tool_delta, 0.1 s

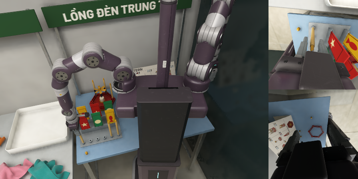R 421 756 909, 0 100 0, 34 0 -94, 94. L -409 1003 678, 1 100 0, -13 0 99, 36. Base. Camera 1140, -3 69 72, 100 5 0

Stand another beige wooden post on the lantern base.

R500500500 L500499507500500500464 B500500500
